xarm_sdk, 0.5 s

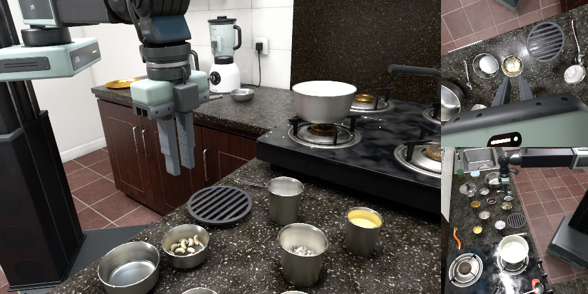R 489 -662 194, 1 0 -100, 76 65 0, 20. Camera 527 -1128 429, 6 91 -41, 100 -9 -5
arm.set_servo_cartesian([489.0, -661.5, 194.0, 179.7, 0.2, 130.7])
arm.set_gripper_position(152)

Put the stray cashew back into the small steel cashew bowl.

arm.set_servo_cartesian([488.9, -661.4, 251.8, 179.7, 0.2, 130.7])
